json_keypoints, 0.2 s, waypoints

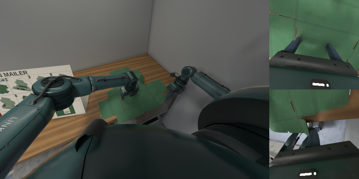R 361 -358 33, -4 39 -92, 11 -91 -39, 0. L 477 -120 16, 22 3 -98, 11 -99 0, 89. Base. Head -20 50. Camera 98 -25 546, 61 -22 -77, -34 -94 0
{"right": {"points": [365.4, -405.0, 143.7, 359.7, -348.7, 37.4, 361.9, -366.9, 29.5]}, "left": {"points": [450.9, -122.9, 133.5, 483.1, -174.1, 16.4, 471.1, -65.5, 16.6]}, "base": [0.0, 0.0, 0.000], "head": [-0.348, 0.874]}

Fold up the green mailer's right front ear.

{"right": {"points": [364.3, -386.4, 152.0, 357.1, -326.6, 47.7, 359.3, -344.6, 39.2]}, "left": {"points": [453.9, -123.0, 119.2, 483.9, -174.2, 1.3, 471.9, -64.7, 2.1]}, "base": [-0.1, -0.4, 0.000], "head": [-0.332, 0.868]}
